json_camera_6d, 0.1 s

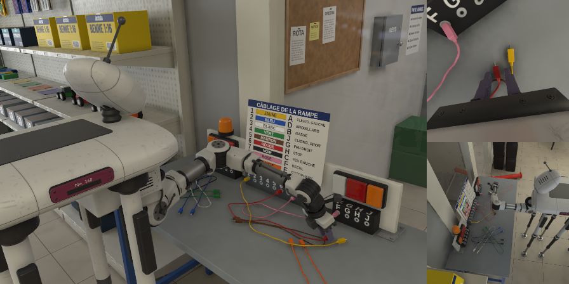R 405 331 1265, 43 77 48, 41 31 -86, 28. Base. Camera 800, -6 -94 -35
{"arm": {"position": [0.405, 0.331, 1.265], "rotation": [0.805, -0.566, 0.178, 0.406, 0.306, -0.861], "gripper": 0.028}, "base": [0.000, 0.000, 0.000]}

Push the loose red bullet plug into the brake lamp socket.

{"arm": {"position": [0.406, 0.339, 1.269], "rotation": [0.804, -0.567, 0.180, 0.408, 0.306, -0.860], "gripper": 0.028}, "base": [0.000, 0.000, 0.000]}
